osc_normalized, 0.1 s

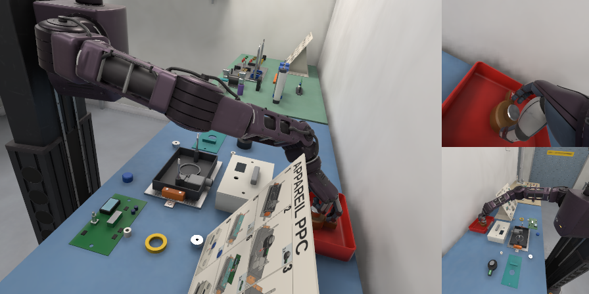R 671 -194 906, 0 0 -100, 86 -51 0, 53, tips 13 7 104, 20 71 105, 5 74 105, -8 34 54, -18 33 48. Base. Camera 423 -721 1358, -1 86 -50, 99 8 11

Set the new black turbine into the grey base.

[0.000, 0.000, 0.000, 0.000, 0.000, 0.000, -0.27, 0.000, 0.000, 0.000, 0.000, 0.000, 0.000, 0.000, 0.000, 0.000, 0.000, 0.000, 0.000, 0.000, 0.000, 0.000, 0.000, 0.000, 0.000]
